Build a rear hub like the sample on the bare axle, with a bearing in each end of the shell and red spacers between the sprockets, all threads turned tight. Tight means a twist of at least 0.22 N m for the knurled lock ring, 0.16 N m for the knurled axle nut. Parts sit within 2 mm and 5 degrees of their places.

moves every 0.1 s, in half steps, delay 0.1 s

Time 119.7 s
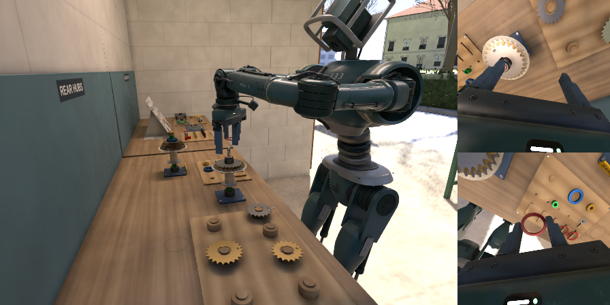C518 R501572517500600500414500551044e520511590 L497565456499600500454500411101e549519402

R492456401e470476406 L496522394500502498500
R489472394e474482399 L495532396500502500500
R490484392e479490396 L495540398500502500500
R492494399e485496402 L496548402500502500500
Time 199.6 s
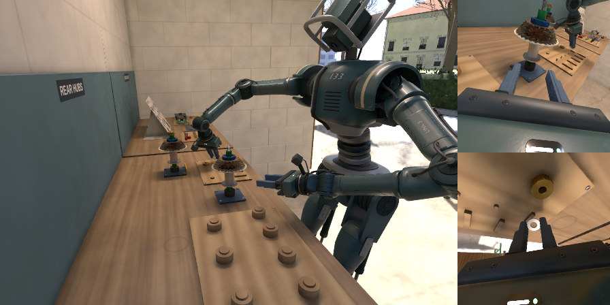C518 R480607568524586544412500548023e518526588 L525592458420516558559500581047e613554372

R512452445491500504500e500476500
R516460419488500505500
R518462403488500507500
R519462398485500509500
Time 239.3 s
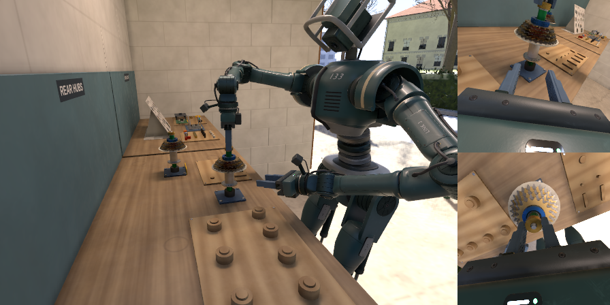C518 R498571477500600500502500600028e512507551 L525593458420516558559500581047e613554372

hold
hold
hold
R500502500
hold
hold
R500502500500504500511
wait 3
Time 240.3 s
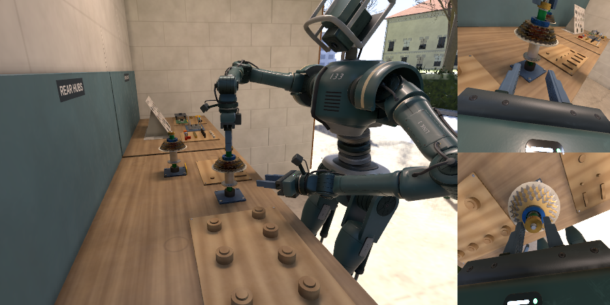C518 R498571477500600500503500600039e512507551 L525593458420516558559500581047e613554372

R500490502
R500470506
R504450524
R510440552
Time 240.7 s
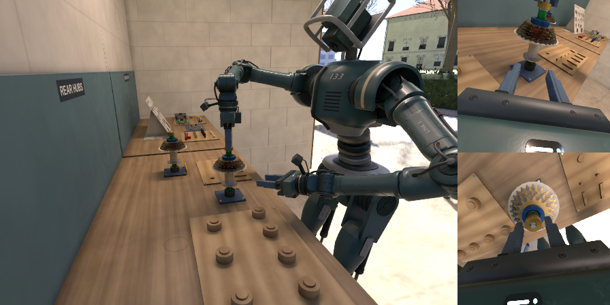C518 R498569478500600500504500600039e512506552 L525593458420516558559500581047e613554372

R516442578e515466580
R519448591e520470592
R520454596e524480593
R519458591e527488589
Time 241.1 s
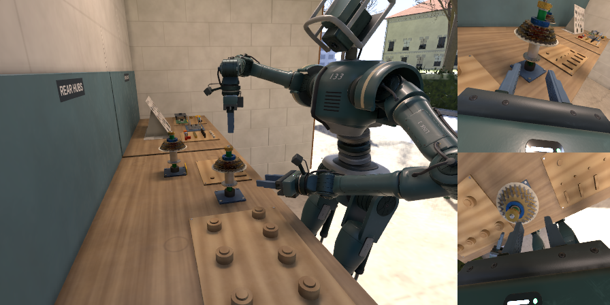C518 R501558490499600500504500600039e515499566 L525592458420516558559500581047e613554372

R514466576500500498500e527490573
R510476552
R505486528
R503494511
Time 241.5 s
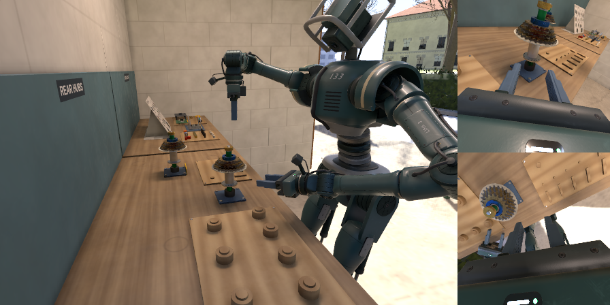C518 R504550508500600499504501600039e520497582 L525593458420516558559500581047e613554372

hold
hold
hold
hold
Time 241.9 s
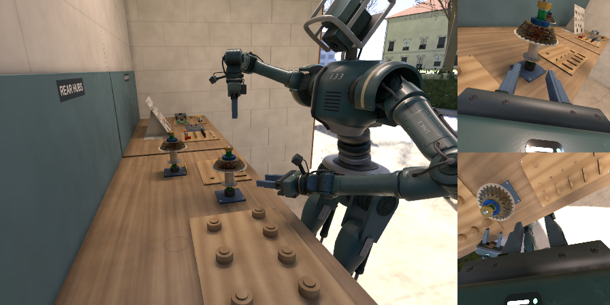C518 R505549509500600500504500600039e521497583 L525592458420516558559500581047e613554372

hold
hold
hold
hold
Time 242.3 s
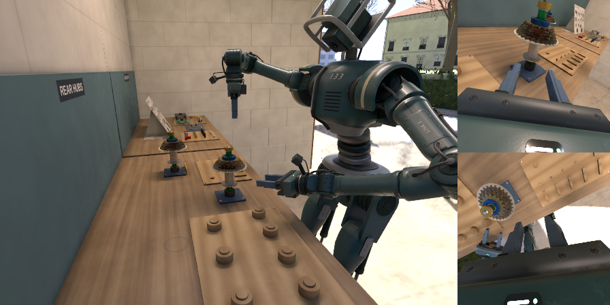C518 R505549509500600500504500600039e520497583 L525592458420516558559500581047e613554372

hold
hold
hold
hold
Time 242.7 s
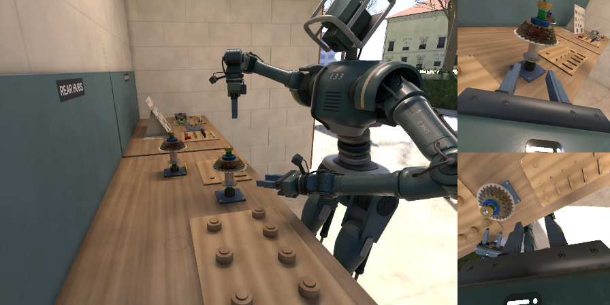C518 R505549509500600500504500600039e520497583 L525592458420516558559500581047e613554372

done
